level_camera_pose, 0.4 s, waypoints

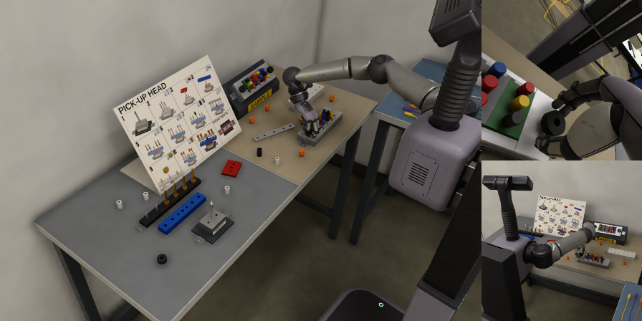R 243 938 1250, -1 100 0, 58 0 -82, 33, tips 13 16 104, 20 62 105, 5 62 105, -8 34 55. Base. Camera 1833, 0 65 76, 100 0 0
R561734563499600500558500418033t500500500i500500500m500500500r500500500 B500500500

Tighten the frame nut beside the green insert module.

R561734563500600500599500512033r500500499
